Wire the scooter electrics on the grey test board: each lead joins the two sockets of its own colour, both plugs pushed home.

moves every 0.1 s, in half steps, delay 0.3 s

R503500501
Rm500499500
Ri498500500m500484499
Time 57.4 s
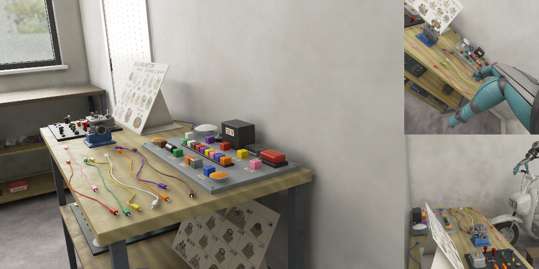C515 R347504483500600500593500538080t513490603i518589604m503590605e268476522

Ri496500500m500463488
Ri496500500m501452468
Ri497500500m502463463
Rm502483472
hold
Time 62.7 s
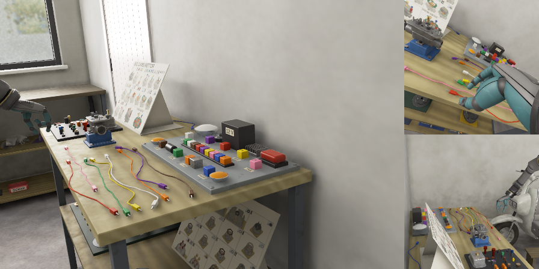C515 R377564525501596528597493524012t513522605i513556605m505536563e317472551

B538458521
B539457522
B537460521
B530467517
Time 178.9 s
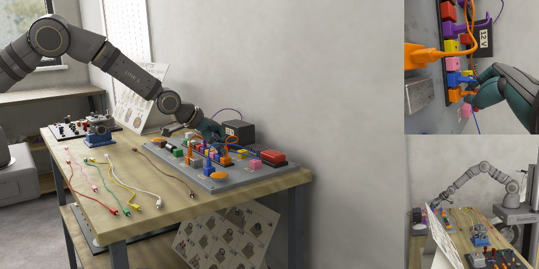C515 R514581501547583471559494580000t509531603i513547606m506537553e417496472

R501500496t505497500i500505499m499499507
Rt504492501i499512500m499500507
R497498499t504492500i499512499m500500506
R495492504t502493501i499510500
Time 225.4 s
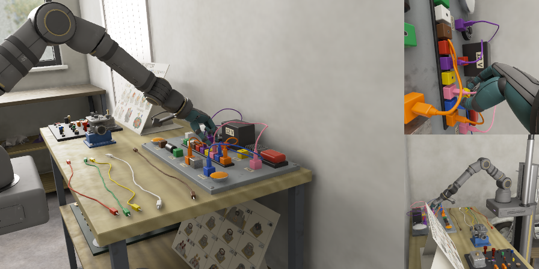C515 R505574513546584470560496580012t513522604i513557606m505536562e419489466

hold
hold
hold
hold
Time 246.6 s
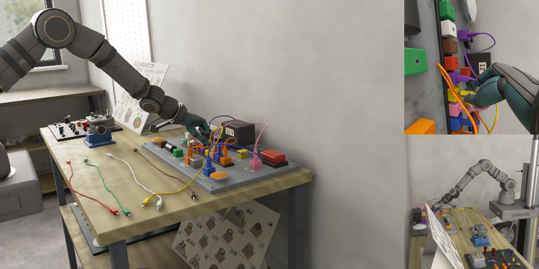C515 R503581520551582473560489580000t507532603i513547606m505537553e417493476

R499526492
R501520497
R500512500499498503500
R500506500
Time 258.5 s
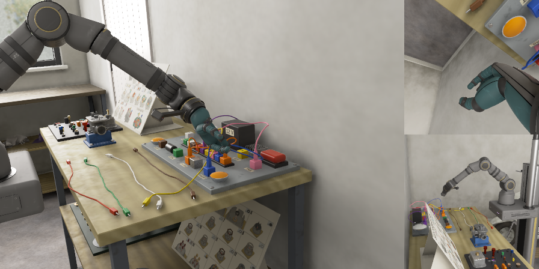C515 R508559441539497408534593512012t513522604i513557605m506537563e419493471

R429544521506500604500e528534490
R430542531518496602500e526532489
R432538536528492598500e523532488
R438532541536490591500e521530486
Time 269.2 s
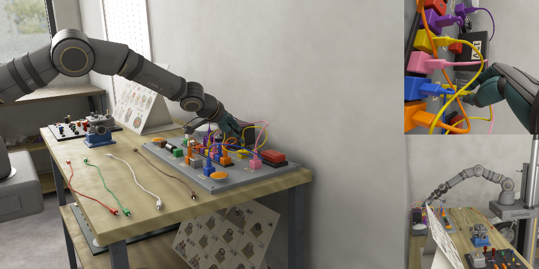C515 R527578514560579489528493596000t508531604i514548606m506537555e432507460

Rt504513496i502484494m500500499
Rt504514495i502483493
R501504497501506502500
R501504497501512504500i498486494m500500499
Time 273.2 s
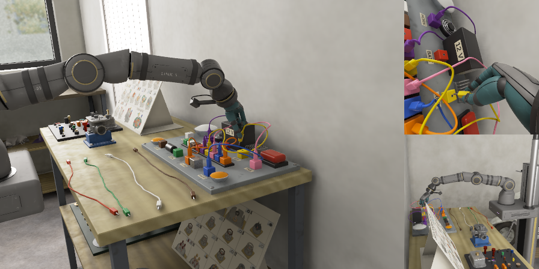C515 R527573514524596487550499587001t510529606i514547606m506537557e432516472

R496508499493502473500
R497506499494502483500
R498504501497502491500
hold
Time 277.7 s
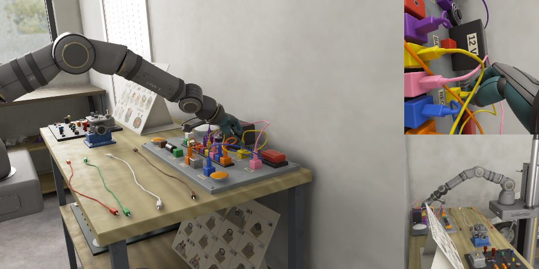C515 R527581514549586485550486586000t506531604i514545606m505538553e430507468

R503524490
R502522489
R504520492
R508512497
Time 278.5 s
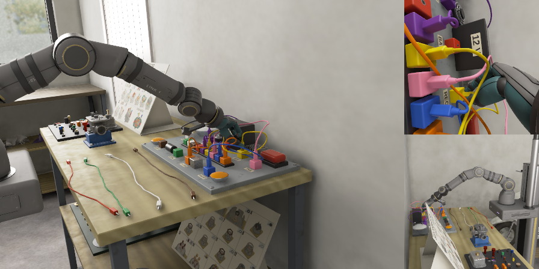C515 R526582514549586485550486585000t503533604i514545606m505538553e430508468

R505502496500500500500
hold
hold
Rt512531485i505470482
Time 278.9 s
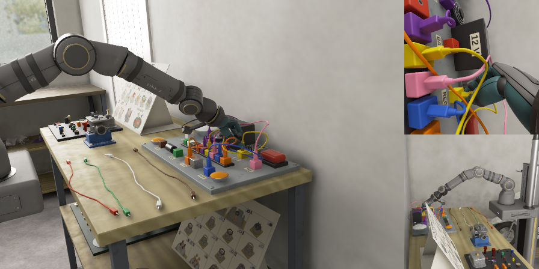C515 R527582514548586485550487585000t504532604i514545606m505538553e430507468

Rt511518493i503483491m500499503
Rt509500499i499502498m500500506
Rt508491500i498514500m500499509
Rt509491501i499513500
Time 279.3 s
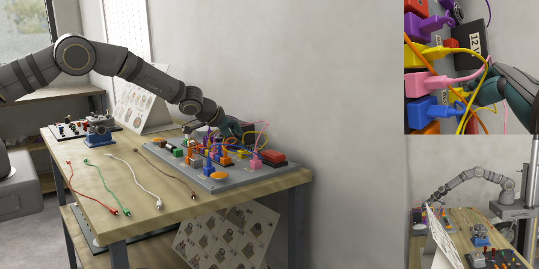C515 R527582514548586486550486585000t504532604i515544606m505537553e430508468

Rt507491500i499512500
Rt503496500i500504500
Rt501499500i499500500
Rt499501500i500498500
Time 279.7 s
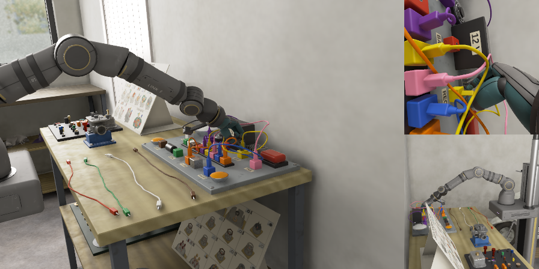C515 R527582514548586485550487585009t512524604i513556605m505536562e430508468

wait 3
R497498499
R496492499
R492486501
R487476505
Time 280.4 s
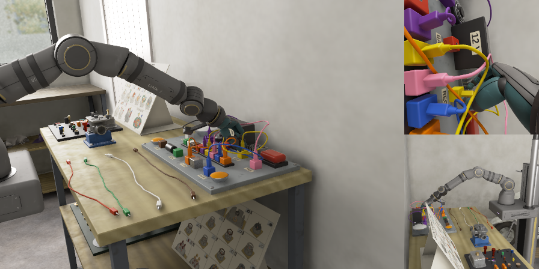C515 R527582514548586485550487585012t513522604i513557605m505536562e430508468

R483470506
R480464505
R484470503
R491480503
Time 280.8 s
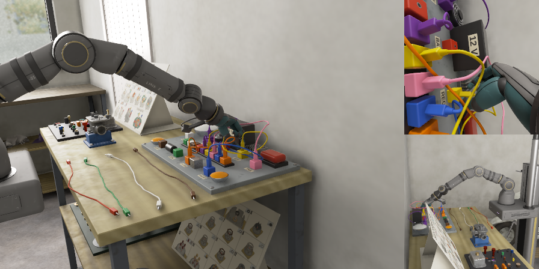C515 R525579514548586485550486585012t513522604i513557605m505536562e428504468

hold
hold
hold
R499496496498498501500
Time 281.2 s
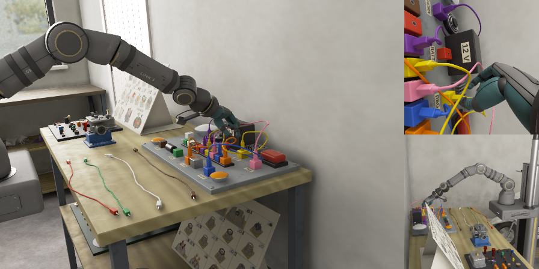C515 R523574515548586485550486585012t513522604i513557605m505536562e426500468

R494492494497496503500
R488488489492490507500
R482484485489486510500
R474480479483478512500
R466478476480474515500
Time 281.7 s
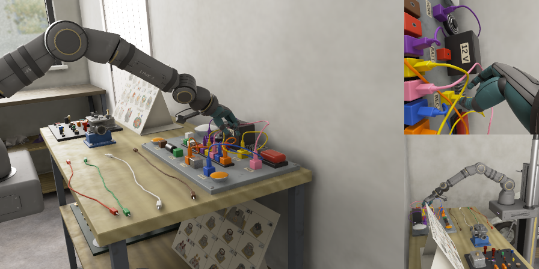C515 R522574515548587485549488586012t513522604i513557605m505536562e425499468

R462478471477470519500
R461480467476470521500
R458482466476470521500
R458482466476470521500
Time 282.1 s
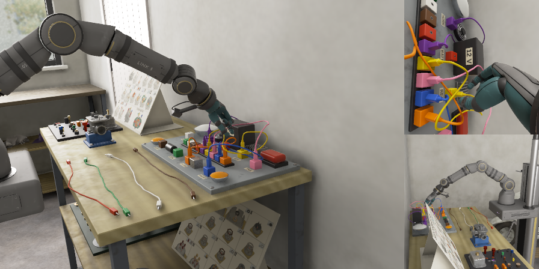C515 R517570511543588481536502593012t513522604i513557605m505536562e423495467

R457486466476468521500
R457488468476468521500
R457490466476468521500
R457492466476470521500
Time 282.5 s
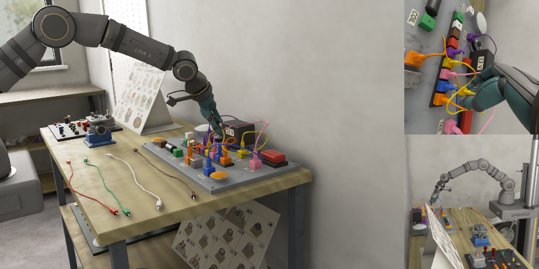C515 R509567504535590475515521597012t513522604i513557605m505536562e421492466

R457492466475470519500
R455492469475470519500
R455494467475468519500
R455496467476468521500
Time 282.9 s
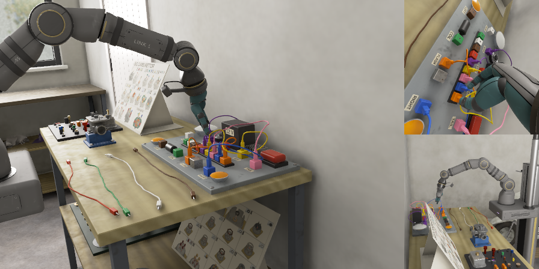C515 R500565498530590467492537593012t513522604i513557605m505536562e420490465

R455498467476468521500
R455498467476470521500e495500515
R455500467476470521500
R455500467476470521500
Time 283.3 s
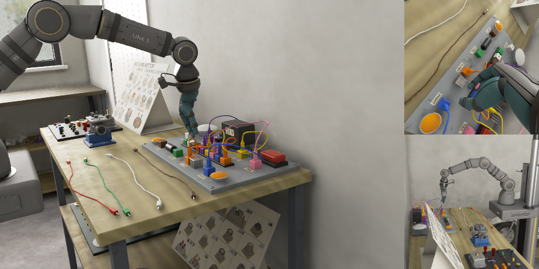C515 R491564491526587459468548581012t513522604i513557605m505536562e419489466

R455502467475468519500
R457502466475468519500
R455504467473468520500
R455506467474470522500
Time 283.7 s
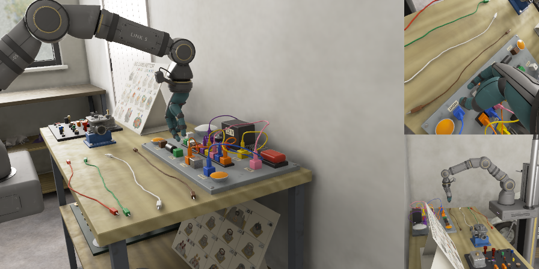C515 R483564485524583450446554564012t513522604i513557605m505536562e417488468

R455508467476470521500
R455508467476470521500
R454508465475468519500
R455510467475468519500
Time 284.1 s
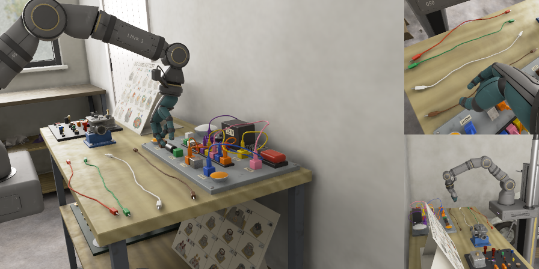C515 R474565478525577442428555542012t513522604i513557605m505536562e415487469

R455512467475468519500
R457514466476470521500
R457514466476470521500
R457516466475470519500
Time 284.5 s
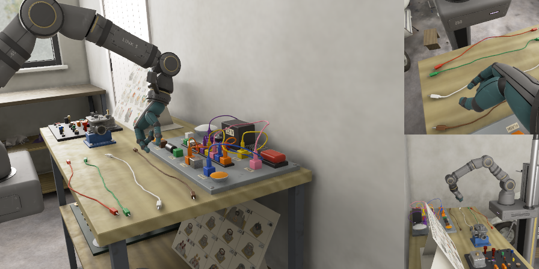C515 R466566471529571436415550517012t513522604i513557605m505536562e413486471

R455518467475468519500
R457520466475468519500
R459522468476468521500
R459526468476470521500
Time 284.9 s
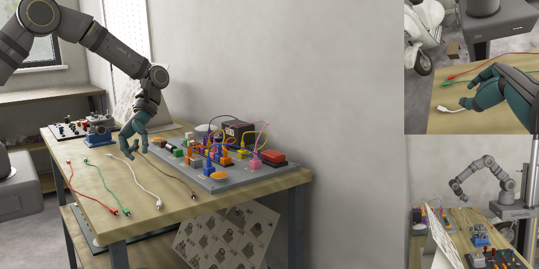C515 R458569465534564431408539491012t513522604i513557605m505536562e410485473

R459528468475470519500
R462532469475470519500
R467534471477470519500
R472538474479472518500
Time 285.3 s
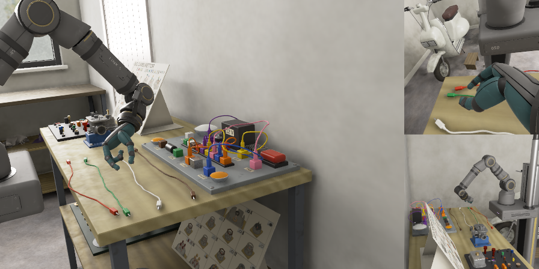C515 R450574459541557429409523467012t513522604i513557605m505536562e409486476

R480538479482476515500
R488534483486482513500
R496526489492490507500
R499518492497496503500
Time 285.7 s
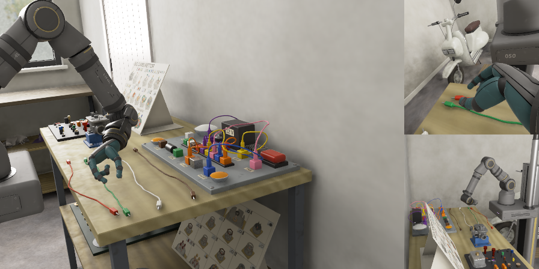C515 R444580453548552429415507447012t513522604i513557605m505536562e410490481

hold
hold
hold
R503504490500498500500
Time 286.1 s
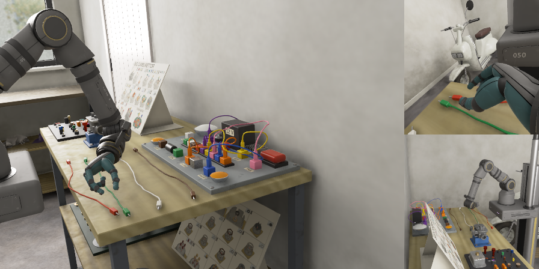C515 R443585451551550430419500442012t513522604i513557605m505536562e412493483

R507510478500496500500
R515518463500494500500
R518524454500494500500
R516530461500494500500
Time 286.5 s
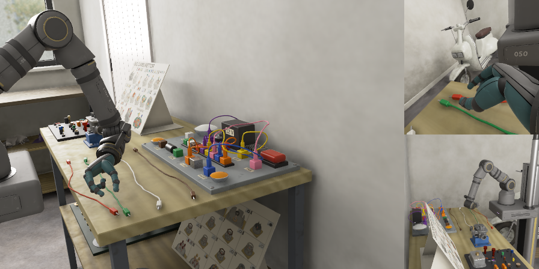C515 R443586450551550430419500441012t513522604i513557605m505536562e412494483

R510532473
R504524488
R502512495
hold
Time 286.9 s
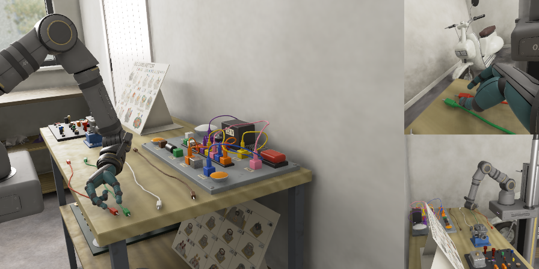C515 R446591443554550432422500438012t513522604i513557605m505536562e416497483

R502502499
Rt499504500i500496500
hold
Ri500495500
Rt499504500i500495500
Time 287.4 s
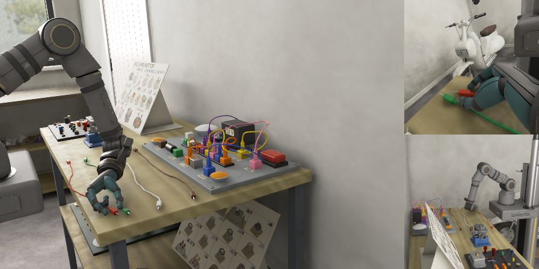C515 R446593442554550432422500438011t514522604i513557605m505536562e416498483

Ri500495500
Rt499504500i500494500
Rt499504500i500494500
Rt499504500i500493500
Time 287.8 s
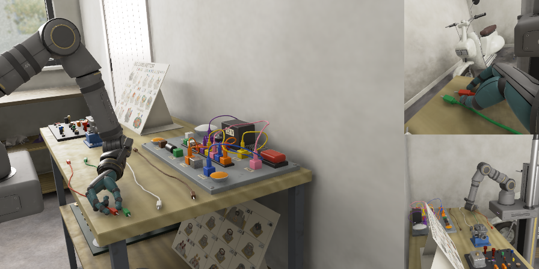C515 R446593442554550432422500438005t514526604i513552606m505536562e416498483

Rt499502500i500496499
Rt500507498i502491497m500500499
Rt500512495i502487494m500500497
Rt500514495i502486494
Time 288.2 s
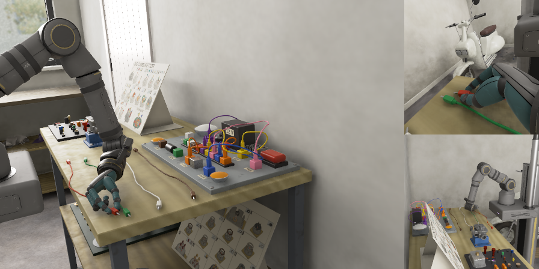C515 R446592442554550432422500438001t513529605i513549607m505536562e416498483

Rt500515494i502485494m500500497
Rt500515495m500500497
hold
hold
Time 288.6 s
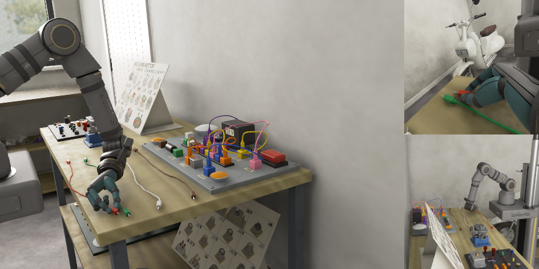C515 R446593442554550432422500438000t514529604i513547605m505536560e416498483

R500496500m500500497
R500486500502500499500e490488501
R503468503504502499500t500512496i502487495
R505452507507508495500t501508498i502491497m500500498
